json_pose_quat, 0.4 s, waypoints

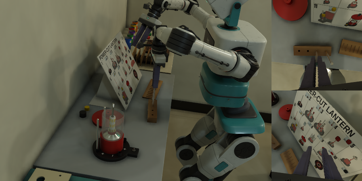R 470 -221 241, 43 32 -85, 60 -80 0, 30. L 369 43 148, -1 0 -100, 13 -99 0, 7. Base. Camera 475 1348 819, -1 -88 -48, -100 -3 7
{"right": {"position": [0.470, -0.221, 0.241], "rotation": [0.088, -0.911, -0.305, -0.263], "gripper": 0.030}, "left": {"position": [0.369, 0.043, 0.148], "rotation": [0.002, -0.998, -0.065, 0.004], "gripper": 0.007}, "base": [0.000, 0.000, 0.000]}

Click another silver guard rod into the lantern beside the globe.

{"right": {"position": [0.471, -0.221, 0.241]}, "left": {"position": [0.369, 0.049, 0.190], "rotation": [0.001, -0.997, -0.076, 0.004], "gripper": 0.000}}
